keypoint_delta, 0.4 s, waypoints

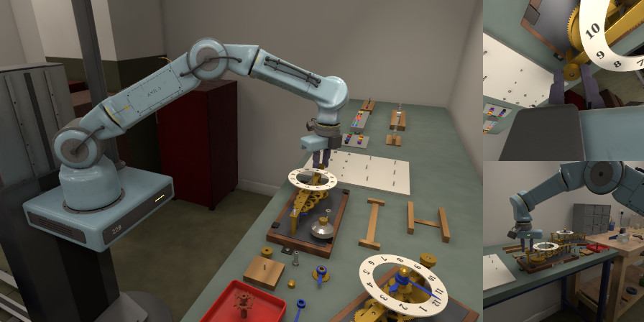R 234 369 807, 0 100 -1, -88 0 -48, 23. Base. Camera 461, 0 41 91, 100 0 0

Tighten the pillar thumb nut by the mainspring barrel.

R500499490482500469522500528
